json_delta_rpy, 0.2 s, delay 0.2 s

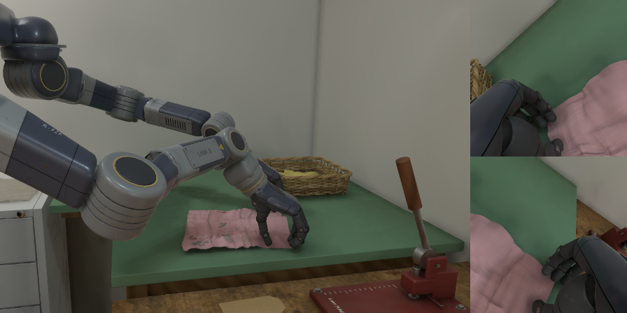R 607 96 16, 4 6 -100, 100 7 4, 34, tips 15 22 124, 21 71 125, 4 71 125, -12 72 122, -27 74 109. L 599 302 16, 5 -5 -100, -100 -7 -4, 23, tips 15 -28 124, 21 -66 125, 4 -66 125, -12 -61 121, -28 -63 109. Base. Camera 472 -776 385, 4 98 -21, 100 -4 2

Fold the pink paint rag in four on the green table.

{"left": {"position": {"x": 0.5, "y": -0.3, "z": 4.4}, "grip": 0.26, "thumb": {"thumb_x": -0.2, "thumb_y": 1.9, "thumb_z": 0.5}, "index": {"index_x": 0.0, "index_y": -2.3, "index_z": -0.1}, "ring": {"ring_x": 0.0, "ring_y": -2.8, "ring_z": 0.5}, "little": {"little_x": -0.1, "little_y": -3.6, "little_z": 0.5}}}
